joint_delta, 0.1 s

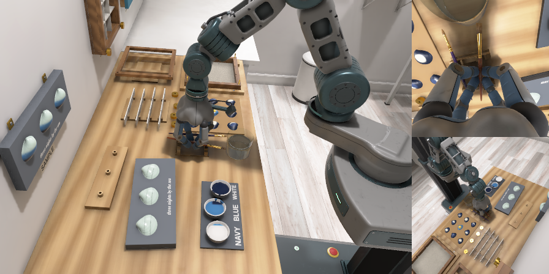R joints 35 -32 26 117 0 37 -39, 542 -112 34, 0 0 -100, 80 59 0, 14, tips 0 -16 157, 16 0 158, 0 17 157, -15 0 157. Torso joints 574. Base. Camera 502 620 670, 1 -77 -64, -99 -7 8

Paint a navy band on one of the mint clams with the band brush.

R497505471484500545497486t500507497i487500494m500489495r512500494
